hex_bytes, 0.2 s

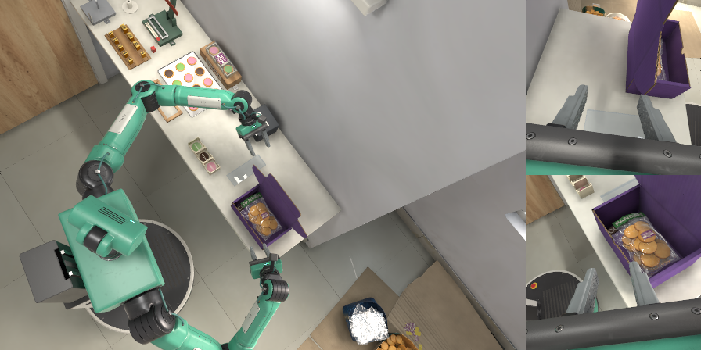R 219 1583 186, -19 65 74, 97 1 25, 40. L 223 1564 581, 43 64 -63, -82 -2 -58, 63. Base. Camera 1762, 14 95 29, 99 -15 0

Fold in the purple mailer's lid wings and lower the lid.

7D486A9889407FD6EFA3E8008008008008008006E7800800800
